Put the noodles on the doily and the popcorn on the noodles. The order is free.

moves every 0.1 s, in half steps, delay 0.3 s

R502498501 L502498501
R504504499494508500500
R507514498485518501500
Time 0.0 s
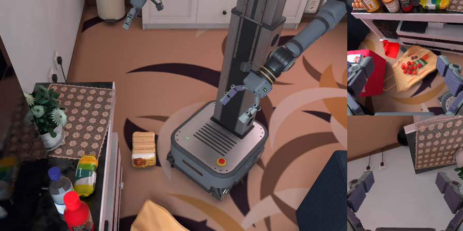C547 R461696564460592496479486403106e493599634 L553695438434561456464526590106e647633514

R514526496472534501500
R520538496461550502500 L502500501
R530544493453560502500
R538550493447566502500
R547550490446568499500
R556552489446568497500
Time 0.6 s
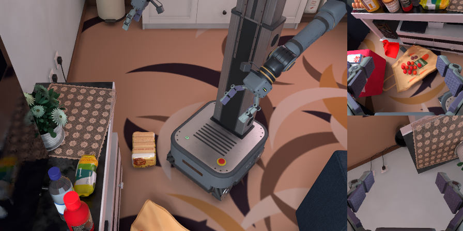C547 R462699564459591491466476409106e501603635 L553695438434561456464526590106e647633514

R566550484447568495500
R574548480449566494500
R573542476454558493500
R567534476462548494500
R549524480472532495500
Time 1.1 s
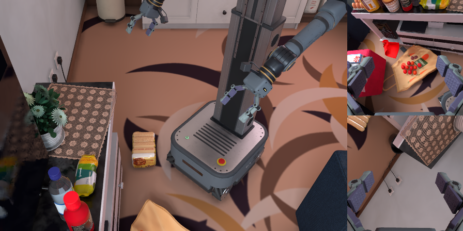C547 R471709562453586480432450446106e529615633 L553695438434561456464526590106e647633514

R529512488
R512506496492508498500
hold
R500500500
hold
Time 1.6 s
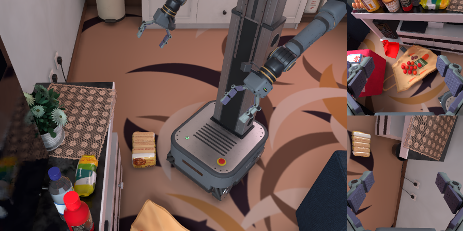C547 R482716558448582475420443482106e550619623 L553695438434561456464526590106e647633514

hold
R500500500 L501502498
R500506500e499506502 L500506500e501508498
R500516500e499516502 L500516500e500516500
R500528500e499528502 L500526500e500528500
R500538500e499538502 L500536500e500538500
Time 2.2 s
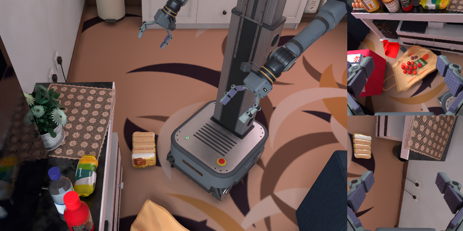C547 R483716558448582475419444484106e551619623 L553695438434561456464526590106e647633514

R500548500e499548502 L500548500e500548500
R500556500e500556500 L500556500e498556499
R500566500e501562496 L500566500e496562501
R500568500e499564496 L500568500e495562503
R500566500e499562497 L500566500e496562501
